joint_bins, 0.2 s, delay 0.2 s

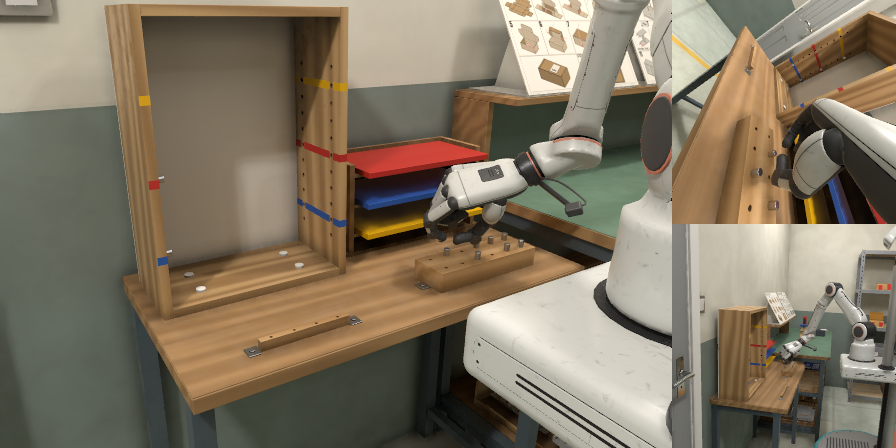R joints 39 41 113 -84 -68 19, 577 -159 68, 48 5 -88, 33 91 23, 4, tips 24 48 155, 25 85 157, 9 62 106, -14 57 94, -31 56 84. Torso joints 515. Base. Camera -181 561 480, 80 -49 -35, -52 -85 0

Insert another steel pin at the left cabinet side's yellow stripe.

128 128 128 128 128 128 7 128 128 128 128 128 128 128 128 128 128 128 128 128 128 128 128 128 128 128
